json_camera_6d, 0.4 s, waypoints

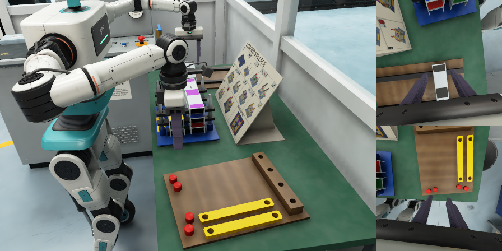R -28 38 863, 4 84 55, 3 55 -84, 41. L 9 -311 1533, 4 84 54, -100 6 -3, 68. Base. Camera 1539, -4 -84 -55
{"right": {"position": [-0.028, 0.038, 0.863], "rotation": [0.999, -0.050, 0.003, 0.029, 0.547, -0.837], "gripper": 0.041}, "left": {"position": [0.009, -0.311, 1.533], "rotation": [0.053, 0.538, -0.841, -0.998, 0.058, -0.025], "gripper": 0.068}, "base": [0.000, 0.000, 0.000]}

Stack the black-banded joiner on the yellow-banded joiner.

{"right": {"position": [-0.028, 0.038, 0.863], "rotation": [0.999, -0.049, 0.003, 0.030, 0.547, -0.837], "gripper": 0.041}, "left": {"position": [0.009, -0.337, 1.654], "rotation": [0.023, 0.541, -0.841, -0.999, 0.044, 0.001], "gripper": 0.068}, "base": [0.000, 0.000, 0.000]}
